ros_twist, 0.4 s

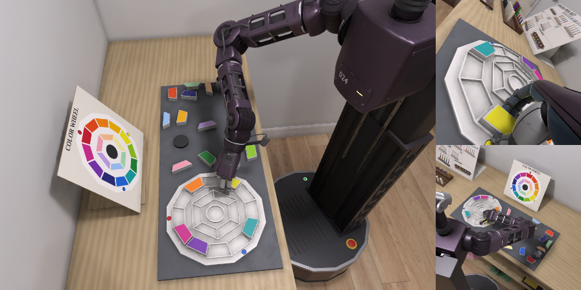R 438 -28 34, 1 0 -100, 76 65 1, 27, tips 13 19 104, 20 59 105, 6 59 104, -8 35 47, -18 35 43. Base. Camera 661 407 893, -23 -54 -81, -91 41 -2

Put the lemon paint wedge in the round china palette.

twist: {linear: {x: 0.000, y: -0.002, z: -0.001}, angular: {x: 0.00, y: 0.00, z: 0.00}}
gripper: {position: 0.033}
thumb: {thumb_x: -0.002, thumb_y: -0.039, thumb_z: 0.006}
index: {index_x: 0.003, index_y: 0.027, index_z: 0.005}
middle: {middle_x: 0.000, middle_y: 0.024, middle_z: 0.003}
ring: {ring_x: 0.000, ring_y: 0.000, ring_z: 0.000}
little: {little_x: 0.000, little_y: 0.000, little_z: 0.000}
cmd_vel: {linear: {x: 0.000, y: 0.000}, angular: {z: 0.000}}
